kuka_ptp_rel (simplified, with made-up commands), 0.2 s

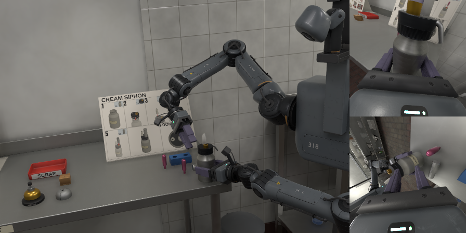R joints 35 132 -57 114 -32 70 -50, 269 -483 981, 20 72 -66, -18 -64 -75, 39. L joints 66 -10 -98 92 0 -15 -113, 271 -407 900, -2 -99 -14, -100 2 0, 70. Torso joints 255. Base. Camera 1165 421 1504, -64 -70 -31, -72 69 -8

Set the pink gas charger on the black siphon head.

R: PTP_REL {A1 -1.67, A2 0.51, A3 4.98, A4 1.57, A5 -6.67, A6 -6.04, A7 15.13}
R: GRIP(38.9)
L: GRIP(59.9)
